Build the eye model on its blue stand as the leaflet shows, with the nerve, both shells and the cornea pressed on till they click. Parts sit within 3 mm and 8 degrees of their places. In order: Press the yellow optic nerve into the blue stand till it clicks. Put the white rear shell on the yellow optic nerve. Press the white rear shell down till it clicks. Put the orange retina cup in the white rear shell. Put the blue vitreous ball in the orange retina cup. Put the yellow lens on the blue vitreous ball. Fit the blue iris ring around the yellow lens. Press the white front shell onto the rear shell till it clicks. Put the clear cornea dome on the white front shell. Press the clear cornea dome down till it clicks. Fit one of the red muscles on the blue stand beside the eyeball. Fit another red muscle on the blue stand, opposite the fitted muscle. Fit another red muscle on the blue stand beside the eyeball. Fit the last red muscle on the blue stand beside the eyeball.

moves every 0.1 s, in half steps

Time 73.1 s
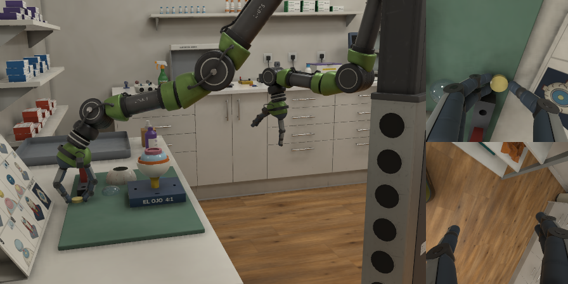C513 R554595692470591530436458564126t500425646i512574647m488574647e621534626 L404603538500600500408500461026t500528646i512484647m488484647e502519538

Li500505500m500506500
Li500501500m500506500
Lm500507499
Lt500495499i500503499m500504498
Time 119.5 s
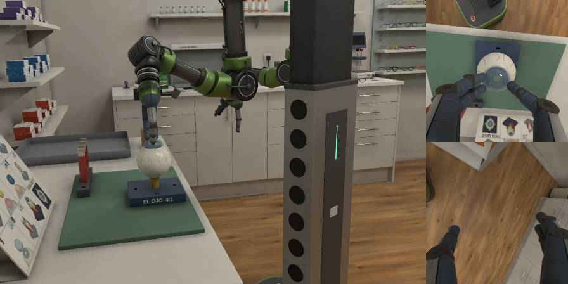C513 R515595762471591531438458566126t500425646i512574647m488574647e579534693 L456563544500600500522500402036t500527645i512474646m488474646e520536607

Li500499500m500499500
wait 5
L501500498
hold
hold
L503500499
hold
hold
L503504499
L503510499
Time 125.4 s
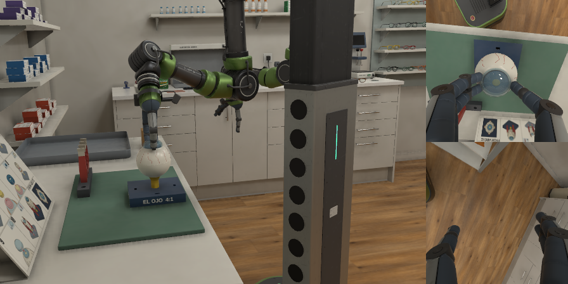C513 R515595762471591531438458566126t500425646i512574647m488574647e579534693 L456567544500600500522500402046t500531645i512468647m488468647e520536608

hold
L503498499t500494499i500506499m500506499
Lt500499500i500500501m500500501
Lt500501500i500498500m500498500
L503500499t500503500i500497500m500497500
Lt500503499i500497499m500497499
Lt500503500
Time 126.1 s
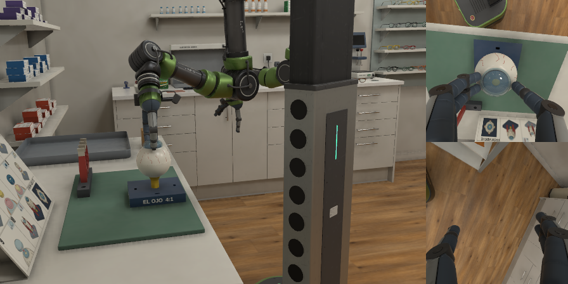C513 R515595762471591531438458566126t500425646i512574647m488574647e579534693 L457567544500600500522500402053t500535645i512464647m488464647e520536608

Li500499500m500499500
hold
Lt500501500i500501500
Li500501500m500501500
L499484502
L494458508
L475440526499504497500t500495500i500505500m500506500
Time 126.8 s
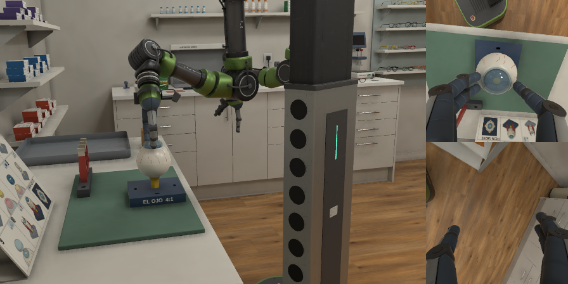C513 R515595762471591531438458566126t500425646i512574647m488574647e579534693 L456565544500600500522500402055t500536645i512464647m488464647e520536607

L450442554496512494500
L428456578492522488500t500495500i500505500
L420470587489530484500t500495500i500505500m500506499
L423482584487536479500t500495500i500505500
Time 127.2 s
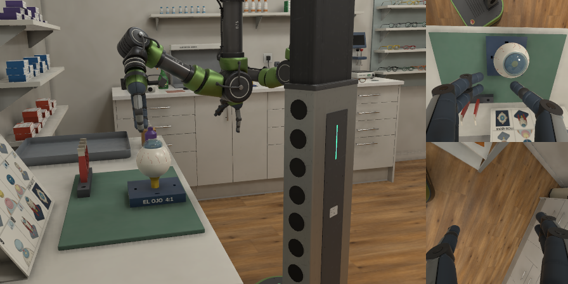C513 R515595762471591531438458566126t500425646i512574647m488574647e579534693 L446556555506600495512495401044t500531645i512470647m488470647e514537603

L431490577487538479500t500497499i500502499m500503499
L438496571487540479500t500493499i500505499m500506499
L443500564487540479500t500498500i500502500m500501500
L447502560488540477500t500494499i500505499m500504499
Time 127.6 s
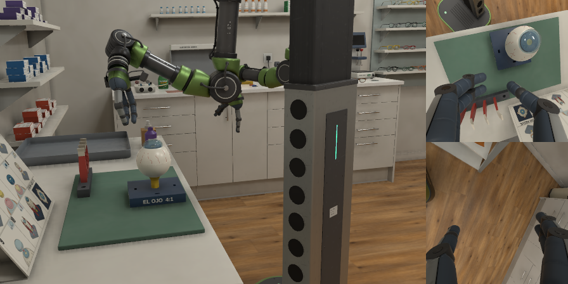C513 R515595762471591531438458566126t500425646i512574647m488574647e579534693 L434555568516597485488487402033t500525645i512474646m488475646e507536602

L449504556487540479500t500502501i500500501m500499501
L452506555487540479500
L452508553487538479500m500498501
L453510551487538479500i500499500
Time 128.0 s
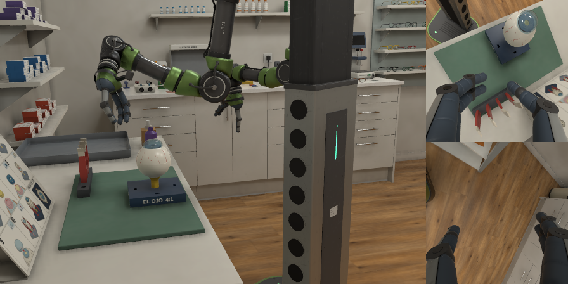C513 R515595762471591531438458566126t500425646i512574647m488574647e579534693 L426556577524593472463482409035t500526646i512474647m488474647e500536603

L453512551487540479500t500501500
L453514551487540479500
L456516550487540479500
L456518550487540479500
